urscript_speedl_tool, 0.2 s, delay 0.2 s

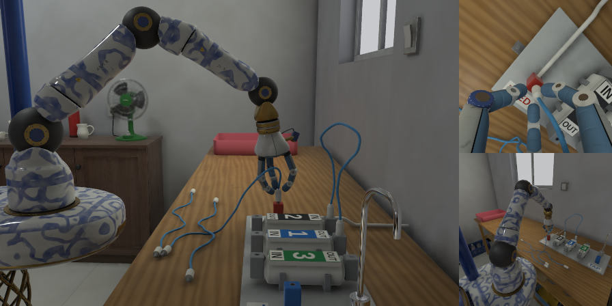R 124 276 1043, 16 99 4, 14 2 -99, 24, tips 0 -22 146, 17 7 146, -18 7 146. Base. Camera 384, 0 17 98, 100 1 0

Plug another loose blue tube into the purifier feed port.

speedl(in_tool([0.010, 0.006, 0.001, 0.00, 0.00, 0.00]), a=5)
rq_move(235)
set_thumb([0.000, 0.031, -0.003])
set_index([-0.025, -0.014, -0.004])
set_middle([0.026, -0.013, -0.004])
set_base([0.000, 0.000, 0.00])
